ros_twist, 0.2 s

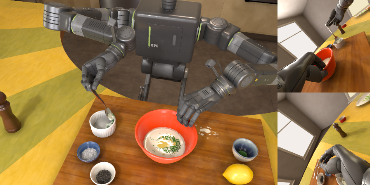R 565 -148 235, 94 27 -19, 22 -94 -25, 0, tips 15 41 124, 24 53 125, 6 52 125, -10 43 56, -22 42 51. L 525 139 122, 23 -29 -93, -58 73 -37, 0, tips 15 -41 123, 20 -55 125, 4 -51 125, -12 -49 121, -26 -51 108. Camera 1064 116 720, -71 -17 -68, -24 97 1

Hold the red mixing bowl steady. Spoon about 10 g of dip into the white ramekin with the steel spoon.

right_twist: {linear: {x: 0.000, y: 0.000, z: 0.000}, angular: {x: 0.00, y: 0.00, z: 0.00}}
right_gripper: {position: 0.000}
right_thumb: {thumb_x: 0.008, thumb_y: 0.004, thumb_z: 0.000}
right_index: {index_x: 0.000, index_y: -0.007, index_z: 0.000}
right_middle: {middle_x: 0.000, middle_y: 0.005, middle_z: 0.006}
right_ring: {ring_x: 0.000, ring_y: 0.000, ring_z: 0.000}
right_little: {little_x: 0.000, little_y: 0.000, little_z: 0.000}
left_twist: {linear: {x: 0.000, y: 0.000, z: 0.000}, angular: {x: 0.00, y: 0.00, z: 0.00}}
left_gripper: {position: 0.000}
left_thumb: {thumb_x: -0.010, thumb_y: 0.021, thumb_z: 0.016}
left_index: {index_x: 0.002, index_y: -0.015, index_z: 0.011}
left_middle: {middle_x: -0.004, middle_y: -0.008, middle_z: 0.004}
left_ring: {ring_x: 0.000, ring_y: 0.000, ring_z: 0.000}
left_little: {little_x: -0.006, little_y: 0.000, little_z: 0.001}
